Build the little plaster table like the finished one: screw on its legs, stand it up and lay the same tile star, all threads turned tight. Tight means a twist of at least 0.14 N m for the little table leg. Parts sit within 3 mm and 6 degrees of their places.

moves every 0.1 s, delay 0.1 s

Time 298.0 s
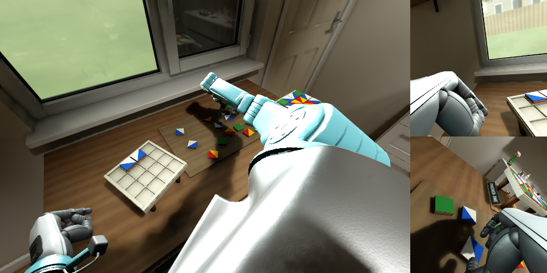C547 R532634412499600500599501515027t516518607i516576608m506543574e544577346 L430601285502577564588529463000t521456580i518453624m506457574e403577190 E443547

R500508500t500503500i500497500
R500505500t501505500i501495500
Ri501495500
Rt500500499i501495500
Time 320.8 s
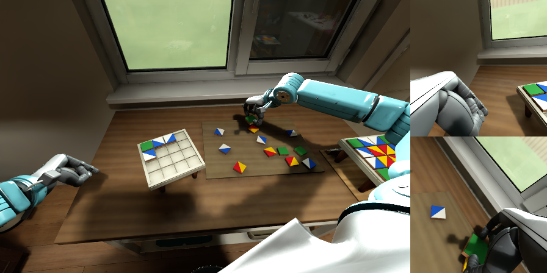C547 R546613378501600499460501591020t517522607i517570608m506543564e609556306 L422601311542583537561504421000t521456580i518453624m506457574e373554215 E472547

R439488480500499500500
R439490480e465519521
R439491480
R439492480500499500500
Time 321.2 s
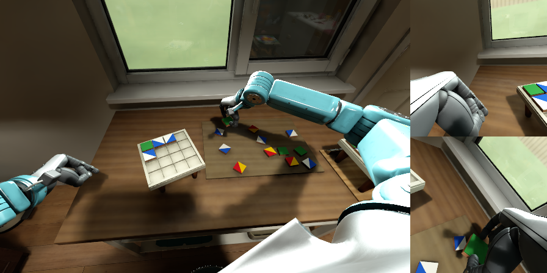C547 R520608371501600499459501591020t517522607i517570608m506544563e597565314 L422601311542583536561504421000t521456580i518453624m506457574e373554215 E472547

R439495480
R439497480
R440499480500499501500
R443502481
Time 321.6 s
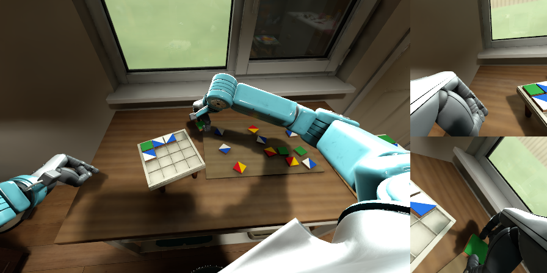C547 R494606362501600499458501591020t517522607i517570608m506544563e576572322 L422601311542583536561504421000t521456580i518453624m506457574e373554215 E472547

R455507485500499500500e460506504
R469509490500499500500
R486507495
hold
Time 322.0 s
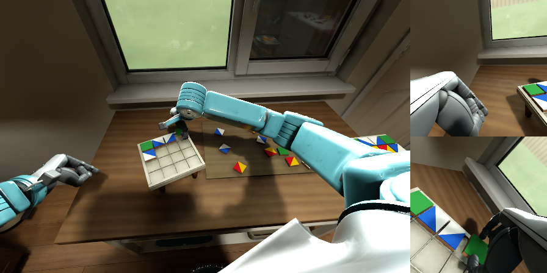C547 R477609357501600499457502590020t517522607i517570608m506544563e559576324 L422601311542583537561504421000t521456580i518453624m506457574e374554215 E472547

R500500500
hold
hold
R500502500498501504500
R500504500496502508500
